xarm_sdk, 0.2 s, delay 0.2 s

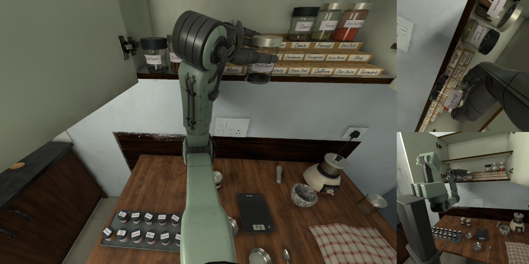R 605 59 823, 65 -74 -18, 75 65 9, 69, tips 19 11 149, 27 99 150, 5 100 150, -16 104 146. Base. Head 24 38. Camera 110 34 904, 72 32 -62, 40 -92 0
arm.set_servo_cartesian([604.8, 58.9, 823.1, 153.8, 78.6, 105.0])
arm.set_gripper_position(513)
arm.move_thumb(19.2, 11.0, 148.7)
arm.move_index(27.2, 98.8, 150.0)
arm.move_middle(4.7, 100.4, 149.7)
arm.move_ring(-16.0, 103.7, 145.7)
base.move(0.0, 0.0, 0.0)
head.move(23.8, 38.0)

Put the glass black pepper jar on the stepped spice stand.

arm.set_servo_cartesian([620.0, 54.5, 842.9, 153.0, 79.2, 104.3])
arm.set_gripper_position(404)
arm.move_thumb(17.5, 42.3, 143.8)
arm.move_index(27.2, 82.8, 148.0)
arm.move_middle(5.2, 89.7, 147.9)
arm.move_ring(-15.4, 99.1, 145.5)
base.move(0.1, 0.0, 0.0)
